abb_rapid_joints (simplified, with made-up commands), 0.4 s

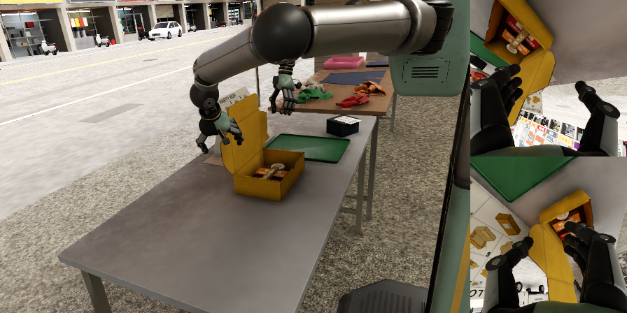R joints 97 50 -107 100 -59 12 -10, 557 -192 229, 7 35 -93, -90 43 10, 51, tips 0 -35 145, 23 34 147, 0 34 147, -23 34 147. L joints 100 58 -114 96 -42 22 -1, 599 237 241, 20 -55 -81, 73 64 -25, 90, tips 0 55 145, 23 -53 147, 0 -53 147, -23 -53 147. Torso joints 839. Base. Camera 71 1092 614, 45 -80 -39, -89 -45 -9
T_ROB_R: MoveAbsJ [97.4,49.7,-106.7,100.4,-59.5,12.5,-10.3], v10, fine, tool0;
T_ROB_R: g_MoveTo 51.3;
T_ROB_R: Set_thumb [0.0,-35.1,145.0];
T_ROB_R: Set_index [23.0,33.9,147.2];
T_ROB_R: Set_middle [0.0,33.8,147.0];
T_ROB_R: Set_ring [-23.0,33.9,147.1];
T_ROB_L: MoveAbsJ [99.6,58.5,-114.1,95.5,-42.1,21.6,-1.2], v10, fine, tool0;
T_ROB_L: g_MoveTo 90.0;
T_ROB_L: Set_thumb [0.0,54.9,145.0];
T_ROB_L: Set_index [23.0,-53.2,147.0];
T_ROB_L: Set_middle [0.0,-52.7,147.0];
T_ROB_L: Set_ring [-23.0,-53.0,147.0];
Set_torso [839.1];
Set_base [0.0,0.0,0.0];

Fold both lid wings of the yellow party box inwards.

T_ROB_R: MoveAbsJ [95.2,54.2,-105.8,98.8,-52.3,15.0,-4.9], v60, fine, tool0;
T_ROB_R: g_MoveTo 57.8;
T_ROB_R: Set_thumb [0.0,-39.1,145.0];
T_ROB_R: Set_index [23.0,37.1,147.2];
T_ROB_R: Set_middle [0.0,37.1,147.0];
T_ROB_R: Set_ring [-23.0,37.1,147.1];
T_ROB_L: g_MoveTo 90.7;
T_ROB_L: Set_thumb [0.0,55.3,144.9];
T_ROB_L: Set_index [23.0,-53.6,147.0];
T_ROB_L: Set_middle [0.0,-53.1,147.0];
T_ROB_L: Set_ring [-23.0,-53.4,147.0];
